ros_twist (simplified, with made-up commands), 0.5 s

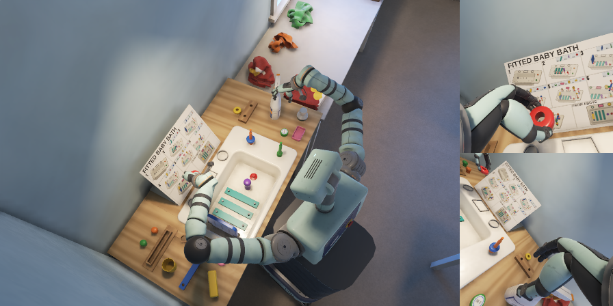R 497 -306 393, 0 0 -100, 91 42 0, 57, tips 12 5 105, 18 74 106, 3 74 106. L 570 219 290, 28 -37 -88, -81 -59 0, 36, tips 12 -14 104, 18 -63 105, 3 -62 105. Base. Camera -29 454 1597, 37 -29 -88, -71 -70 -8

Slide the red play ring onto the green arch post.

right_twist: {linear: {x: 0.000, y: -0.001, z: 0.000}, angular: {x: 0.00, y: 0.00, z: 0.00}}
right_gripper: {position: 0.057}
right_thumb: {thumb_x: 0.000, thumb_y: 0.000, thumb_z: 0.000}
right_index: {index_x: 0.000, index_y: 0.000, index_z: 0.000}
right_middle: {middle_x: 0.000, middle_y: 0.000, middle_z: 0.000}
left_twist: {linear: {x: -0.074, y: -0.228, z: -0.002}, angular: {x: 0.00, y: 0.00, z: -0.45}}
left_gripper: {position: 0.022}
left_thumb: {thumb_x: 0.003, thumb_y: 0.001, thumb_z: 0.000}
left_index: {index_x: 0.000, index_y: 0.000, index_z: 0.000}
left_middle: {middle_x: 0.002, middle_y: 0.002, middle_z: -0.001}
cmd_vel: {linear: {x: 0.000, y: 0.000}, angular: {z: 0.000}}
